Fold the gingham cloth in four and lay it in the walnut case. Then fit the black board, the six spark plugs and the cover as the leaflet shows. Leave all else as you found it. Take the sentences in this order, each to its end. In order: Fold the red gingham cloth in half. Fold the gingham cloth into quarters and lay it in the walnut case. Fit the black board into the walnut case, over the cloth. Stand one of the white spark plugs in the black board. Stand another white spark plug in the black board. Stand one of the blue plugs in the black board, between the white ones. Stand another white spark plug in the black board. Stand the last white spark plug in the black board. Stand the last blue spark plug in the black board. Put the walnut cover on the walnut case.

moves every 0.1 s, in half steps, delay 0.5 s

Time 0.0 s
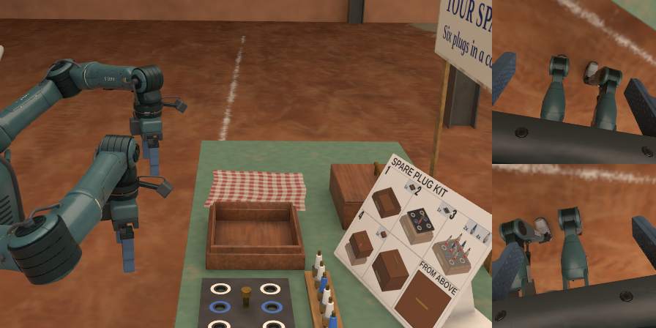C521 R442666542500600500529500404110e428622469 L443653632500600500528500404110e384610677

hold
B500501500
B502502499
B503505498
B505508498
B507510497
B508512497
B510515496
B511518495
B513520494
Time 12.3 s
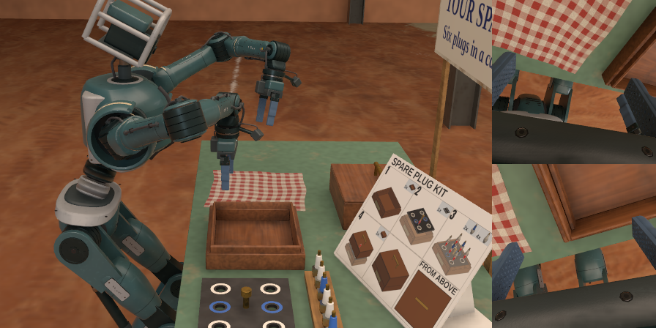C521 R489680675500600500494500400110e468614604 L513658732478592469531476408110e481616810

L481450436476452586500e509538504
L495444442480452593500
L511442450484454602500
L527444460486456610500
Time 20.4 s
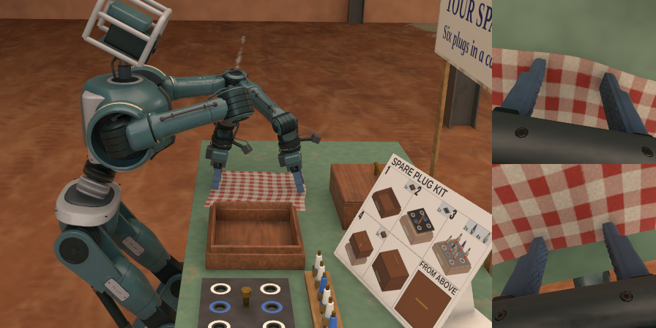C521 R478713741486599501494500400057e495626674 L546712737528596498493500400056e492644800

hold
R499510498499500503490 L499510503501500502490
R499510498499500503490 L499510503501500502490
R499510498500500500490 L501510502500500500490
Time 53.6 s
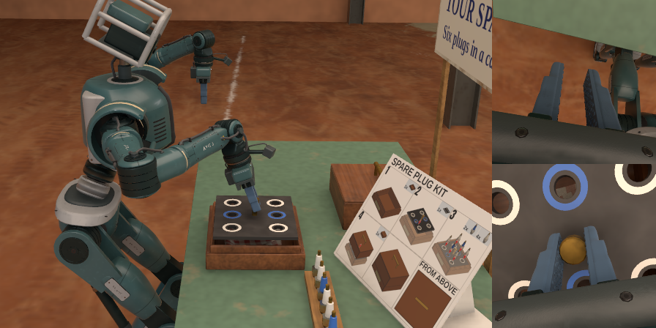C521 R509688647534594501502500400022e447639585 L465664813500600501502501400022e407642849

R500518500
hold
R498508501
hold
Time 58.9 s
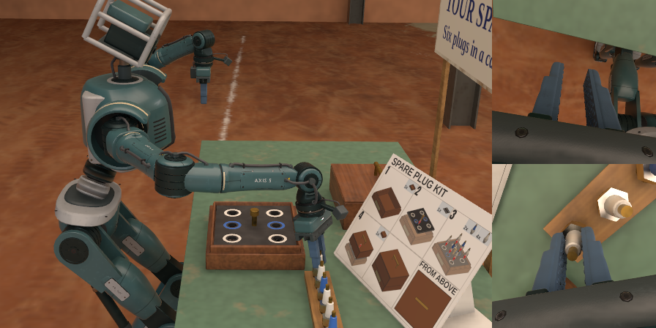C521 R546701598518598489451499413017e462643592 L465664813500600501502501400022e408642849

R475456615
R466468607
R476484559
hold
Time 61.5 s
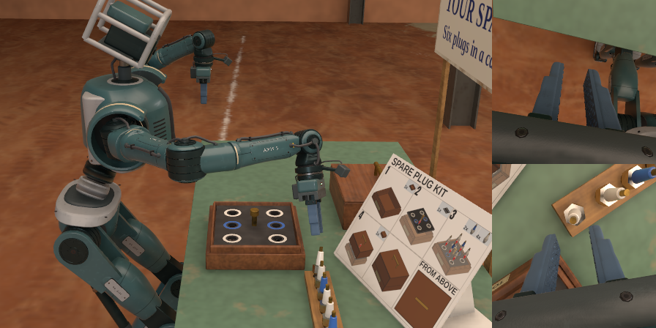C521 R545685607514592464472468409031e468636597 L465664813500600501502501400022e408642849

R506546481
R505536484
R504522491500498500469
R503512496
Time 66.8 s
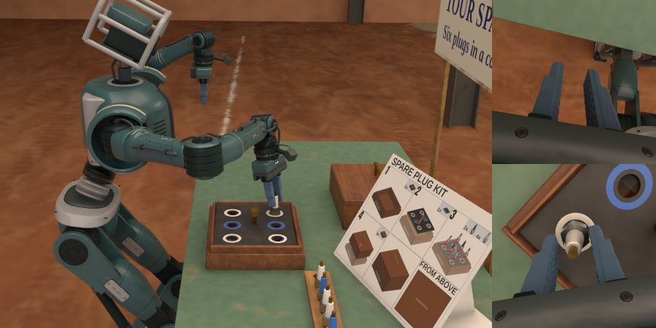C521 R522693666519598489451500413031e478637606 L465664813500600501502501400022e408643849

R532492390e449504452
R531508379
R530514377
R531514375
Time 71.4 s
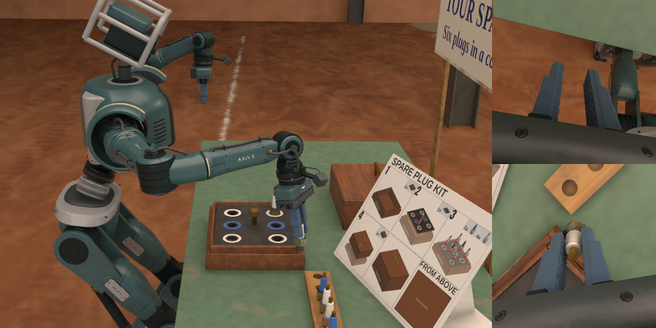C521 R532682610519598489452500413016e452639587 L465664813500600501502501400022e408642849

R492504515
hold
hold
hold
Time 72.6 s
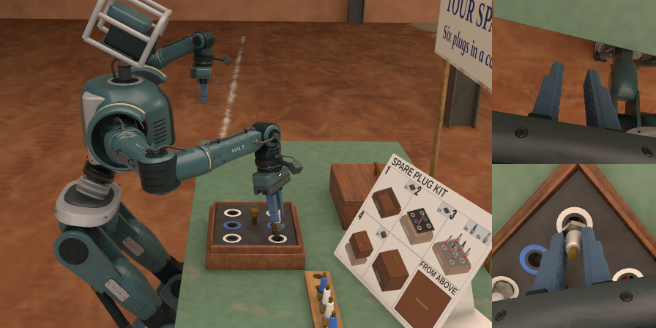C521 R523689629516598489451499413016e455639588 L465664813500600501502501400022e408642849

R499520498
hold
hold
R502508499499500503515
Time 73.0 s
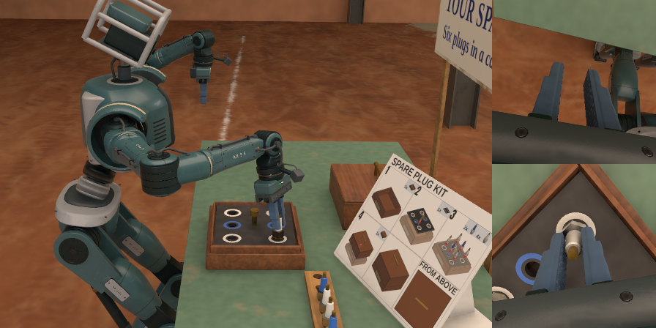C521 R523693629517598489452499413016e455641588 L464664813500600500502500400022e408642849

R500502500
R500498500
hold
hold
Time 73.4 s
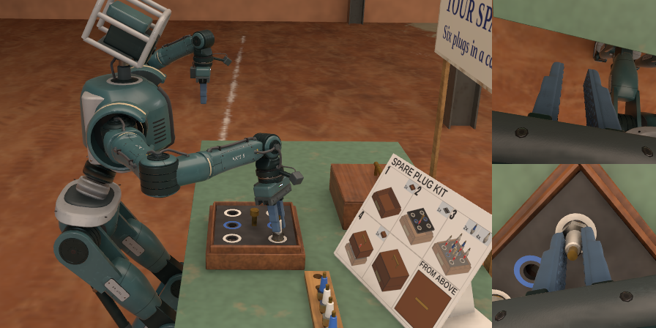C521 R523694629517598489451499413016e455641588 L464664813500600500502500400022e408642849

hold
hold
hold
R500488500
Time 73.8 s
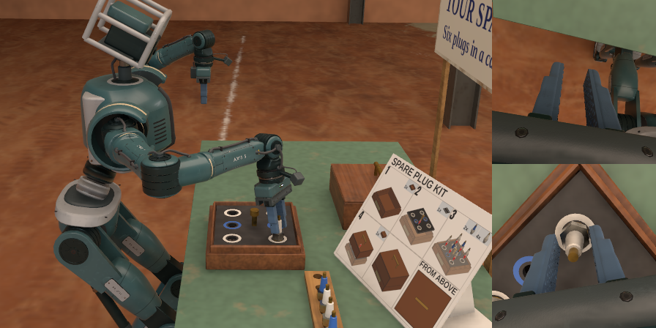C521 R523694629516598489452498413031e455641588 L465664813500600501502501400022e408642849

R500472500
R498452501
R498438505500496500500e501478502
R510446511500478500500e507478505
R522466516500460500500e513486509
R532482524500448500500
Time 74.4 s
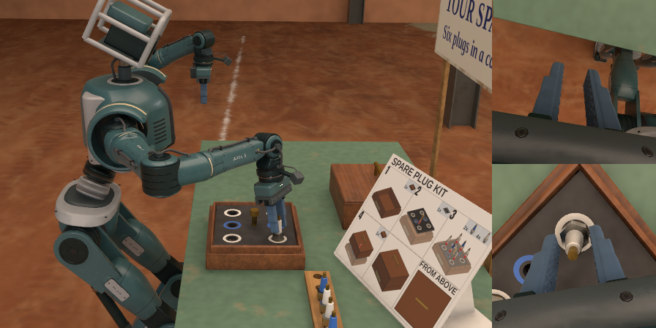C521 R523692629517598489451498413031e455640588 L465664813500600501502501400022e408642849

R538490530502442499500
R538498535502440499500
R538504535500440500500
R538506539500440500500
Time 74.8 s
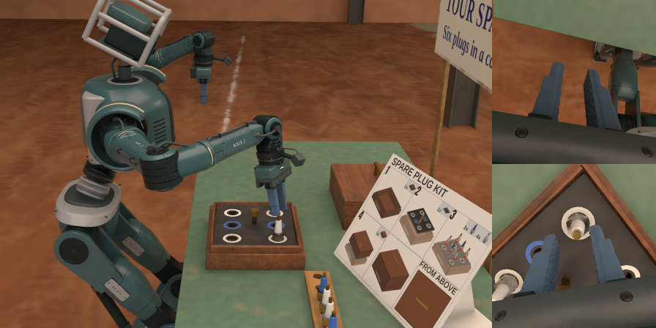C521 R524680631518598491462498408031e457636590 L464664813500600501502501400022e408642849

R538506539502440499500
R537508537502440499500e532500524
R534508537502440499500e534494528
R534508537502442499500
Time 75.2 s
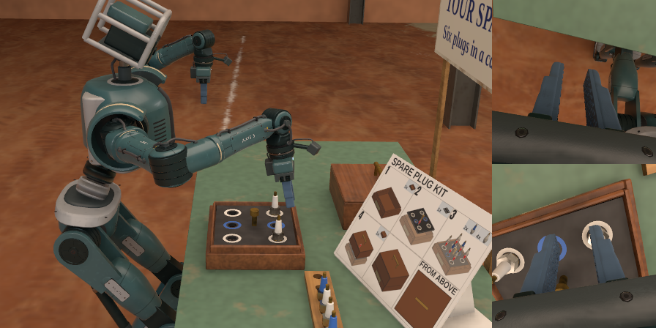C521 R532679637520598500505499400031e463636593 L465664813500600501502501400022e408643849

R534510537501442497500
R530510534499446498500
R523508529500456500500
R516504519500470500500
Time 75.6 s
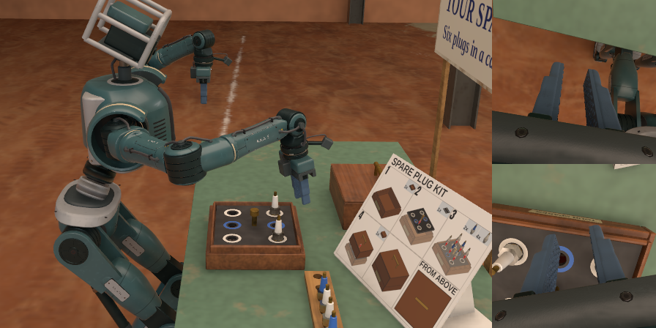C521 R541681647517598511553500415031e470636599 L465664813500600501502501400022e408643849

R510504511500482500500
R504502504
hold
hold
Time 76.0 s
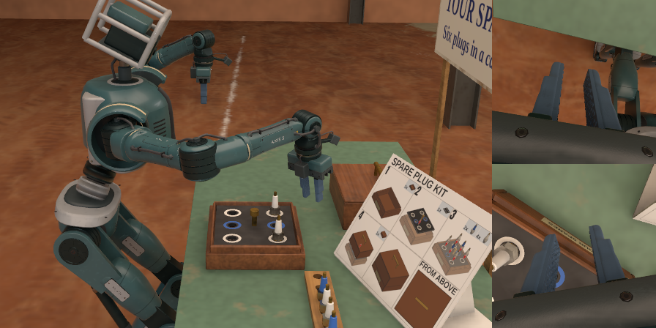C521 R548682654512598517582500443031e478638606 L465664813500600501502501400022e408643849

hold
B501497498
B502492495
B503487491
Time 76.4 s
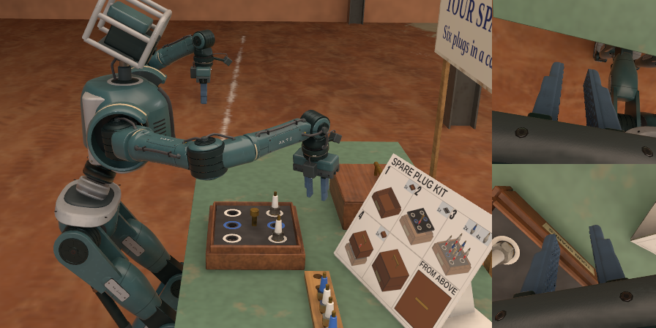C521 R549683656510598518586500449031e480638608 L465664813500600501502501400022e408643849

B505482488
B506477485
B507473482
B508470480
B508468479
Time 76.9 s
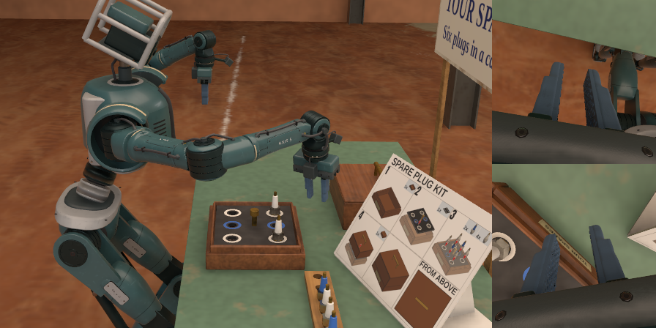C521 R549683649511598518585500448031e479638604 L467664808500600500500500400022e411643846

B508466477
B509464476
B509464476
B509465476
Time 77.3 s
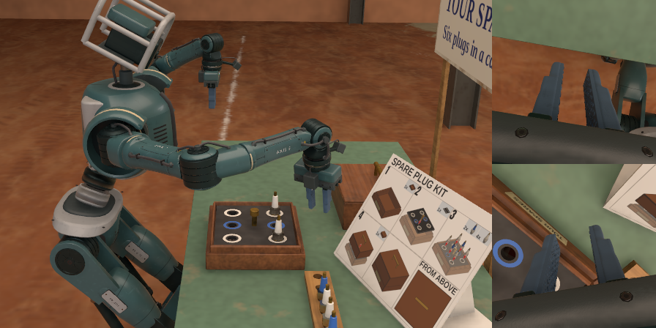C521 R548683632512598517582500443031e476638588 L475664794500600500495500400022e421643834

B509466477
B508469479
B507472481
B506475484
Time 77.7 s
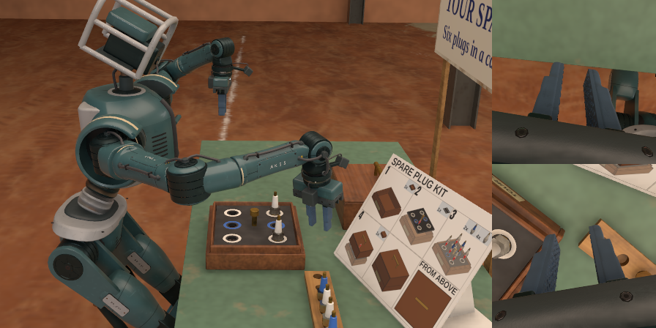C521 R545683603513598516578500437031e470638568 L485664771500600501487501401022e433643817

B505479487
B504484489
B503490492
B502495497
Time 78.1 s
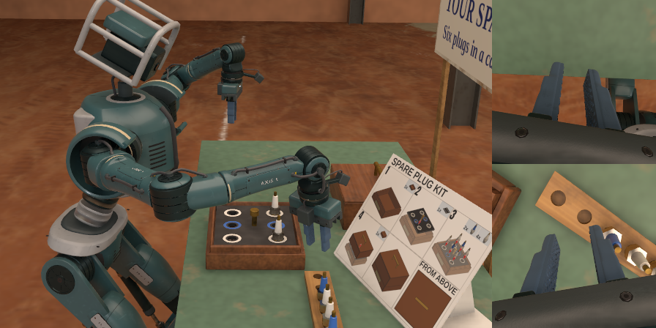C521 R542683581514598516573500432031e464638550 L492664753500600501480501402022e444643801

hold
hold
hold
hold
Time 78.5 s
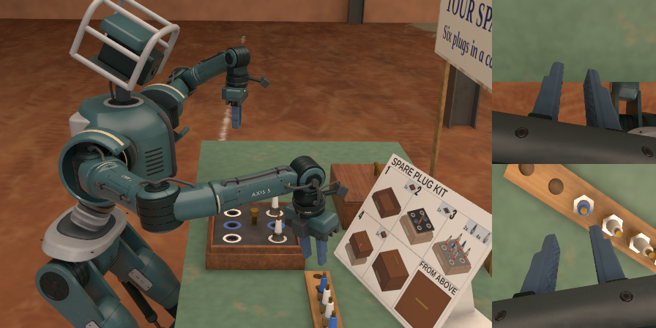C521 R539683571514598515572500430031e460638541 L495664744500600501478501403022e449643793

hold
R508504503
R518508504
R522510504
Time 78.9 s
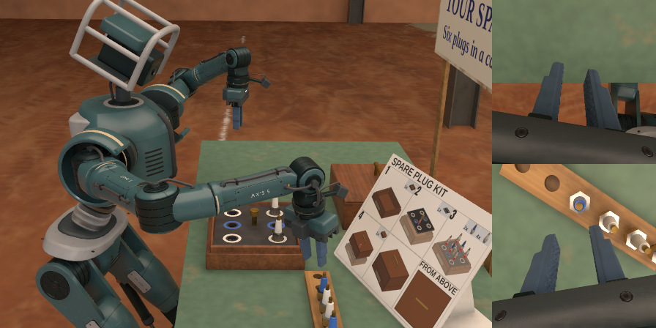C521 R539683571514598515572500430031e460638541 L495664744500600501478501403022e449643792

R520508504
R510506502
R503502501
hold
R500500500500498500500
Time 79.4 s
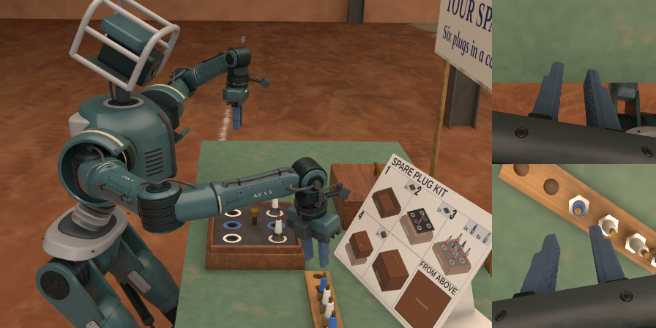C521 R542684571514598515572500430031e463639543 L495664744500600501478501403022e449643792

hold
R500500500
hold
R501508502
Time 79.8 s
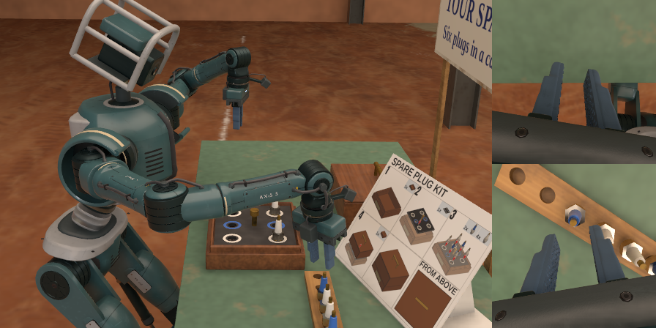C521 R544685572514598515572500430031e464639544 L495664744500600501478501403022e449643792

R504520503
R504536504
R507546505499500498500
R505550506
R505546506
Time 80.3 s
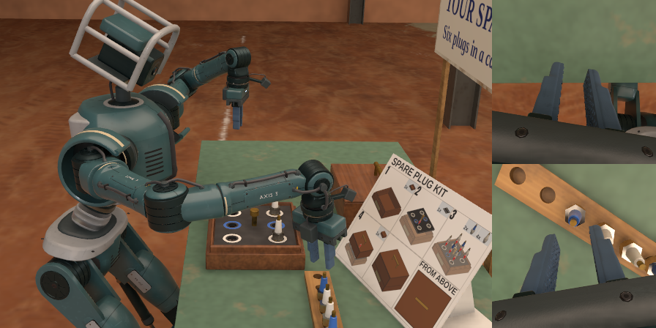C521 R544685572514598515572500431031e464639544 L495664744500600501478501403022e449643792

R505538506
R504524504500502500469
R503514501
R502506499500500500500
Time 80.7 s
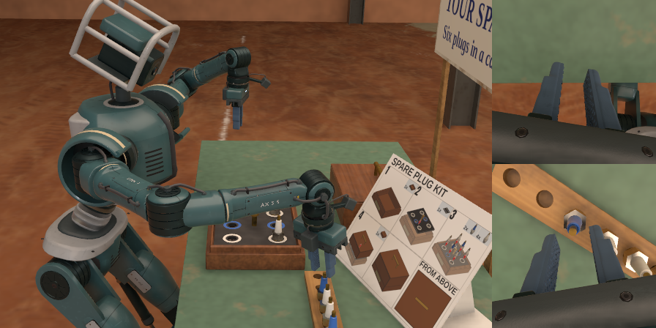C521 R545693573515598515572500431031e465643544 L495664744500600501478501403022e449643792

R500502500
hold
hold
hold
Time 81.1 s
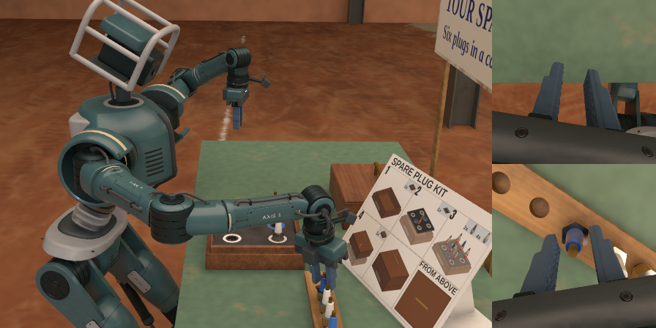C521 R546701574515598515572500430021e466646545 L495664744500600501478501403022e449643792

hold
R500490500
R499476503e502484499
R497458517e501476502
R494450537e504474504
R487454567e509478509
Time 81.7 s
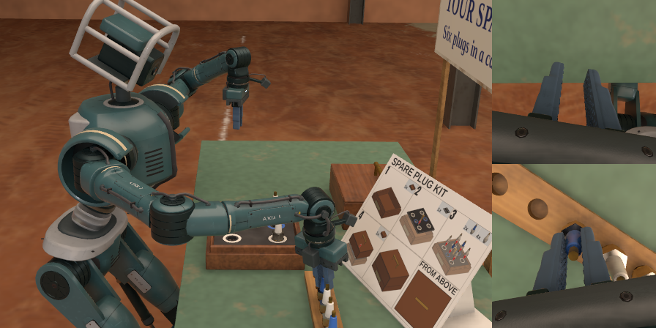C521 R546701574515598515572500430016e466646545 L495664744500600501478501403022e449643792

R481458592e514476515
R480462606
R479464614
R480468615
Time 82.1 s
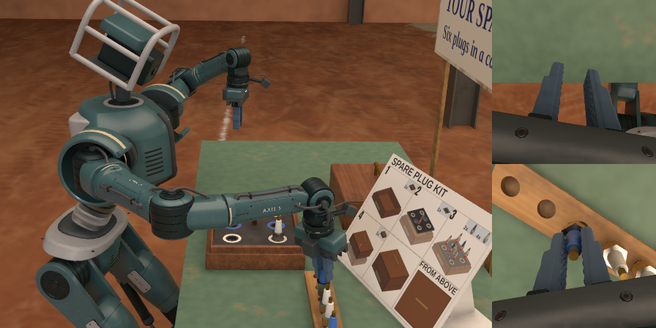C521 R545693578515598515572500430016e466642545 L495664744500600501478501403022e449643792

R481474615
R477482615e535480547
R470490614e534482550
R459500610e531490549
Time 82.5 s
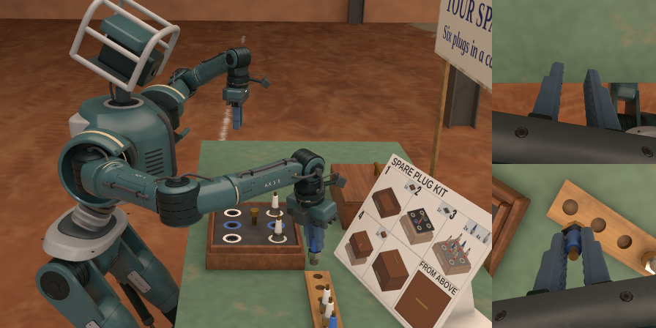C521 R540684603515598514572499430016e471638550 L495664744500600501478501403022e449643792

R449510604e527496545
R445516582e519498533
R447516560e511498521
R461512538
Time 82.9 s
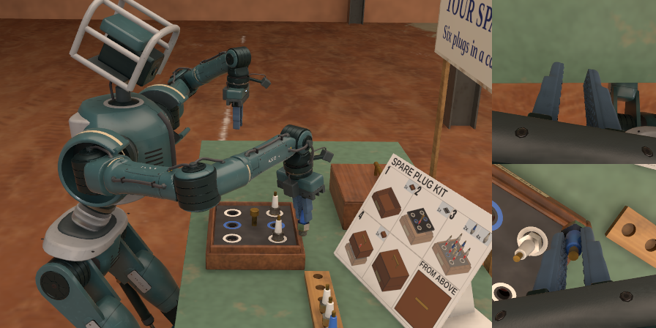C521 R534681629515598514572500430016e479634561 L495664744500600501478501403022e449642792

R475508522
R488504508
hold
hold
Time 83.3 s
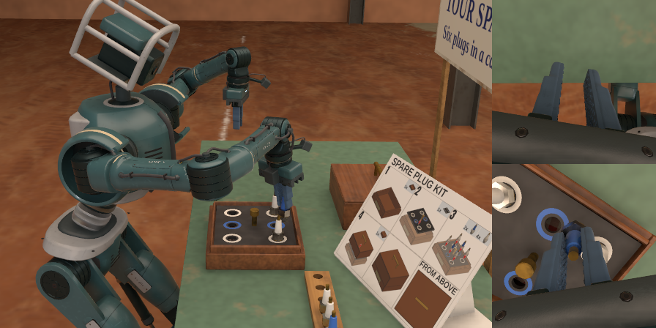C521 R524684644515598515572499430016e483633568 L495664744500600501478501403022e449643792

R504508503
R508516507499500498500
R508524507
R507526505
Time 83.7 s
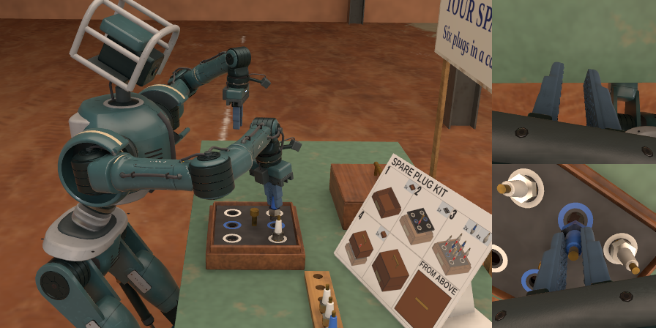C521 R521685647515598515572500430016e484633569 L495664744500600501478501403022e449643792

R504528503
R500526500
R500526500
R500524500
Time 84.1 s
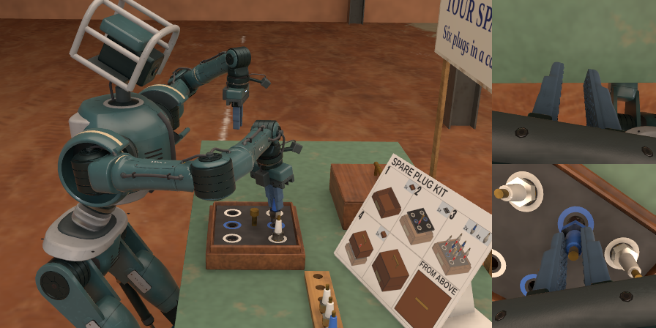C521 R522689648515598514572499430016e485635571 L495664744500600501478501403022e449643792

R500516500
R500514500498500501500
hold
hold
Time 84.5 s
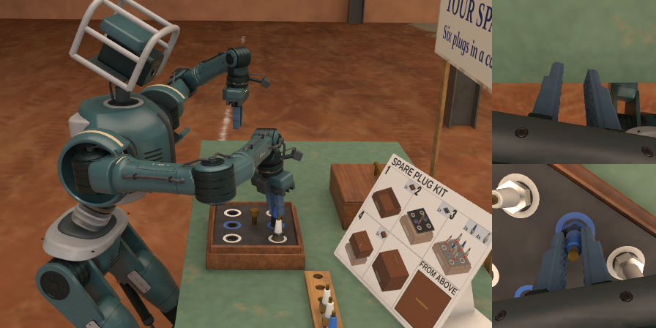C521 R522693648516598514572499430016e485638571 L495664744500600501478501403022e449643792

R500508500498500501516
R500502500
R500500500
hold
hold
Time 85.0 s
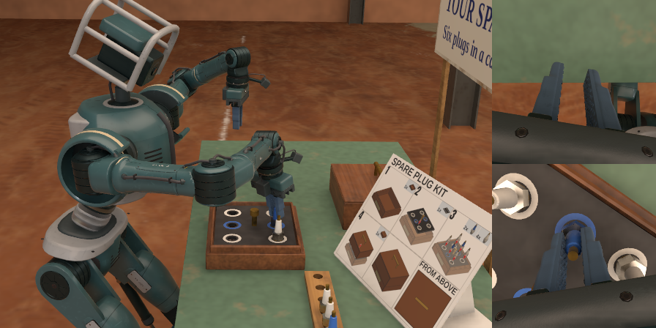C521 R522694648516598514572499430016e485638571 L495664744500600501478501403022e449643792

hold
hold
hold
R499488498
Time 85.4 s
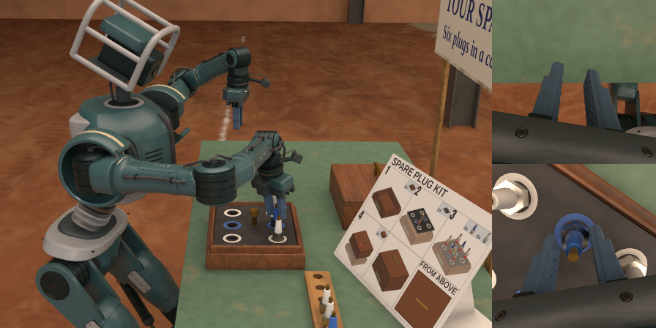C521 R522694648515598514572499430032e486638571 L495664744500600501478501403022e449643792

R499472498
R497452495e494468496
R497440486
R501444457
R509460424
R520478398
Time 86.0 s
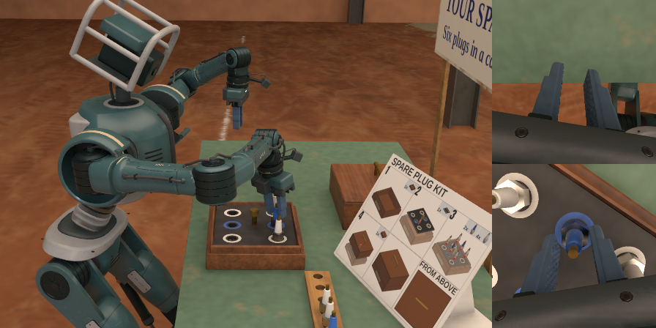C521 R522691648515598514572498431032e485636571 L495664744500600501478501403022e449643792

R527494384501500502500
R530504382e452514435
R534508380e454512445
R532512381500500500500e455516451
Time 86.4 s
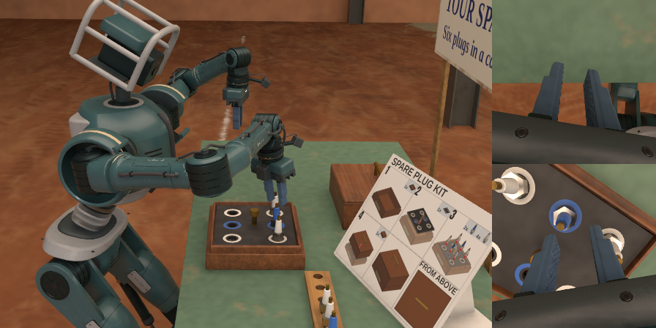C521 R523679636516598514572498430032e481631564 L495664744500600501478500403022e449643792

R531514379e459518458
R530514382e466514468
R530512382500500500500e472508476
R532514381
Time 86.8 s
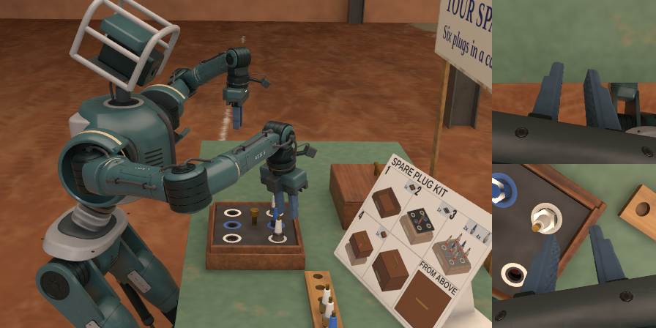C521 R529679613515598515572499430032e471634550 L495664744500600500478500403022e449643792

R533514383
R529512398
R522510415
R515506441
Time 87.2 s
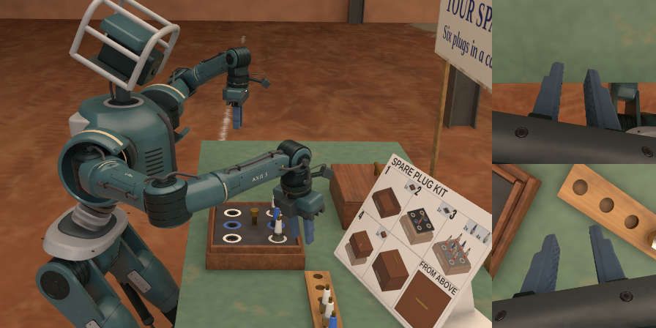C521 R536682587515598515572500431032e463637543 L495664744500600501478501403022e449643792

R510504466
R505500484
hold
hold
